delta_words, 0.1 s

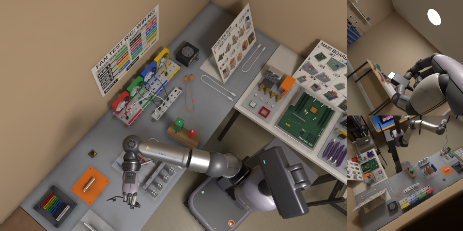R -91 1031 75, -4 74 -67, -1 -67 -74, 3, tips 16 30 91, 15 53 92, 5 37 53, -8 36 47. Base. Camera 2443, 4 93 36, 100 -5 0

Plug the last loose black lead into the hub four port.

R right 2 up 55 away 2 tipaway 1 ccw 3 tipleft 9 close 3t504528474i509468471m500500500r500500500 B500500500
